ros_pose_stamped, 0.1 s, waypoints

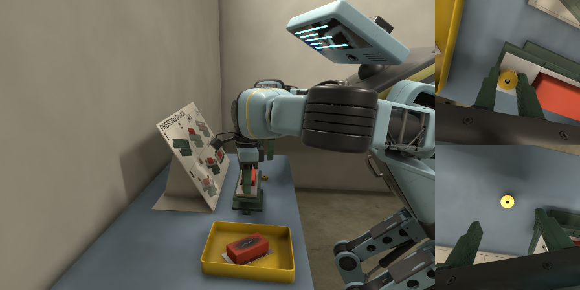R 444 -16 906, 0 0 -100, -46 89 0, 72. L 479 229 890, 1 0 -100, 23 -97 0, 25. Base. Camera 387 916 1229, 23 -93 -30, -97 -23 -3
right_pose: {position: {x: 0.4444, y: -0.0160, z: 0.9059}, orientation: {x: -0.236, y: 0.972, z: 0.000, w: 0.000}}
right_gripper: {position: 0.0721}
left_pose: {position: {x: 0.4793, y: 0.2285, z: 0.8897}, orientation: {x: -0.993, y: -0.117, z: -0.005, w: 0.000}}
left_gripper: {position: 0.0246}
base: {forward: 0.0000, left: 0.0000, turn_left: 0.000}

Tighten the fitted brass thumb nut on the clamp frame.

right_pose: {position: {x: 0.4441, y: -0.0159, z: 0.9069}, orientation: {x: -0.231, y: 0.973, z: -0.001, w: 0.001}}
left_pose: {position: {x: 0.4779, y: 0.2283, z: 0.8887}, orientation: {x: -0.993, y: 0.118, z: -0.002, w: 0.002}}
left_gripper: {position: 0.0195}
